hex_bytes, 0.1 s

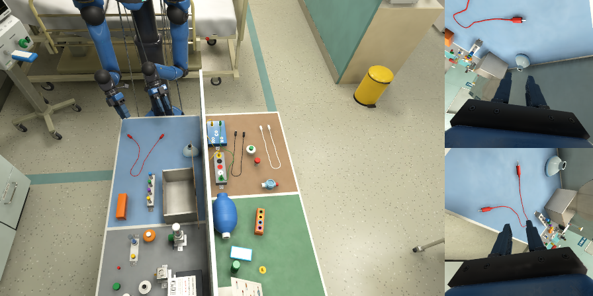R -470 1152 959, 40 79 -47, 75 -58 -33, 32. L -263 1149 1016, 37 69 -62, 73 20 66, 32. Base. Camera 1338, 4 83 55, 100 -4 0

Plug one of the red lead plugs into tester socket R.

800800800800800800A9C800800800800800800A9B84A7B0823
